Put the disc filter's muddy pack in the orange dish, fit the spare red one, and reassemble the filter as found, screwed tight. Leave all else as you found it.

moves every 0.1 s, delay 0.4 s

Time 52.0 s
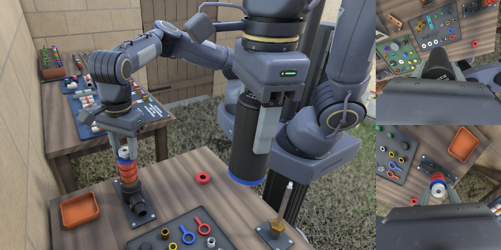C532 R460595370499600500409500541043e483537445 L524548320500600500488500599057e585488371

R500499501500544500500
R501499501500552500500
R501498501500554500500e503497498
R501498501500556500500
R500499501500556500500
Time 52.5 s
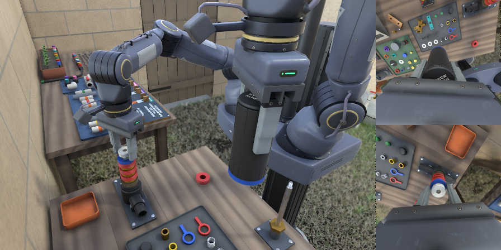C532 R460595370500600500419500559043e483536445 L524548320500600500488500599057e585488371

R500499501500556501500
R501499501500556501500e503496499
R501499501499555500500
R500500502500555500500
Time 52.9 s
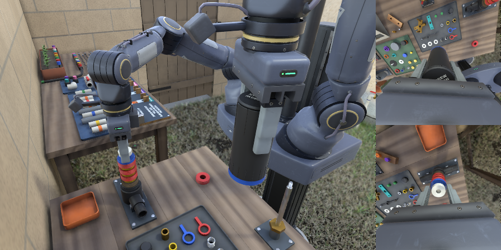C532 R460595370500600500485500599043e485534444 L524548320500600500488500599057e585488371

R501499502500556500500
R501499501500555500500
R501499501500555500500
R501499501500554500500e504497497
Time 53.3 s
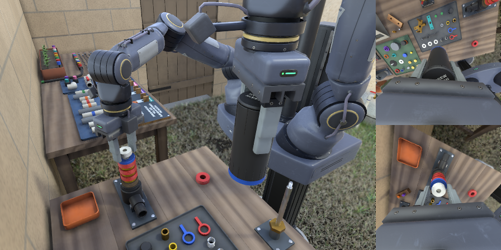C532 R460595369500600500563500578043e486531444 L524548320500600500488500599057e585488371

R501499501500555500500
R501500501500555500500
R501499501500555500500
R501499501500555500500
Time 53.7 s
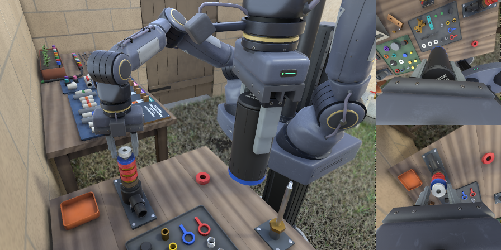C532 R460595370500600500600500506043e489528442 L524548320500600500488500599057e585488371

R500499501500556501500e504497496
R500499501500555501500
R501499501499556500500
R501499501499556500500
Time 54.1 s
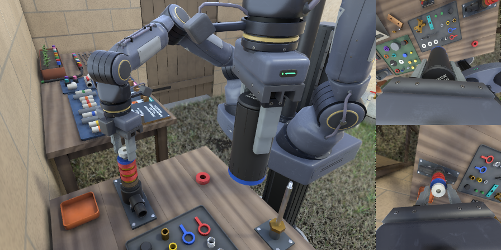C532 R460595370500600500573500431043e491525441 L524548320500600500488500599057e585488371

R500499502500556500500
R501499501500556500500
R501500501500555500500
R501500501500555500500e505499495
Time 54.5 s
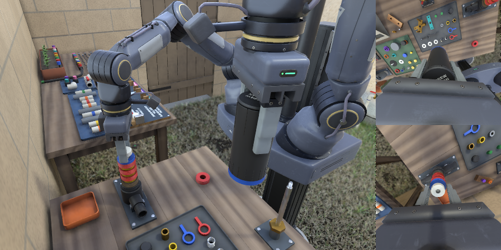C532 R460595369500600500499500400043e494523440 L524548320500600500488500599057e585488371

R501499501500555500500
R501499501500556500500
R500499501500555500500
R500499501500545501500
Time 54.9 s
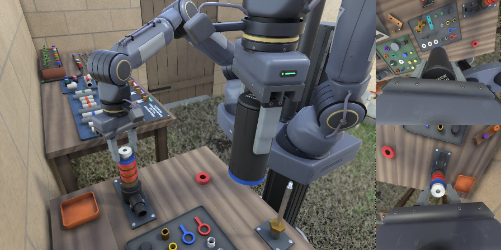C532 R460595370500600500426500433043e497521437 L524548320500600500488500599057e585488371

R501499501500531501500
R501499502500521500500
R501500502500519500500e513498489
R500500501500514500500e518497485
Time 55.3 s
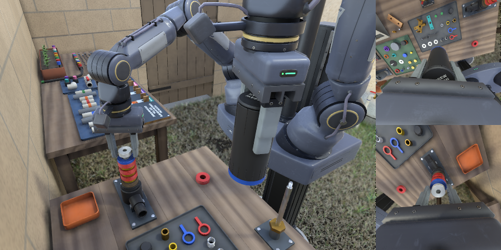C532 R460595370500600500400500508043e500519435 L524548320500600500488500599057e584488371

R501498500
hold
R501500502500500500460
R501499501500500500460
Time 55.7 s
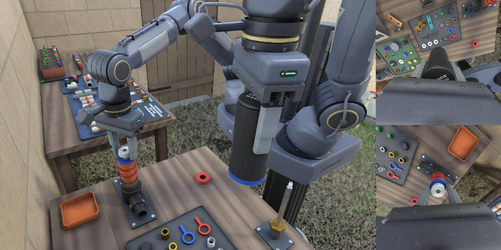C532 R460596370500600500411500546043e504518432 L524548320500600500488500599057e585488371

R501499501500499500460
R501499501500499500461
hold
hold
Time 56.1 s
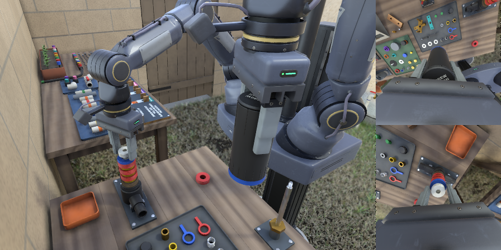C532 R460595370500600500414500551043e507517430 L524548320500600500488500599057e585488371

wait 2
R501500501499482500500
R501500501499463500500
R501500501500452500500
R500500501500447500500
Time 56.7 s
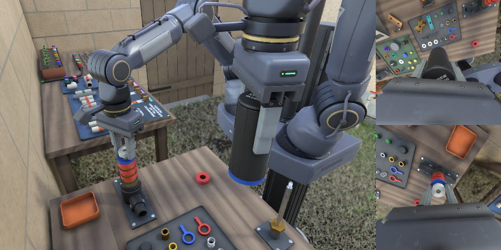C532 R460595370500600500413500550033e507517430 L524548320500600500488500599057e584488371

R500500501500444500500
R500500501500444500500
R500500501500445500500
R500500501500446500500
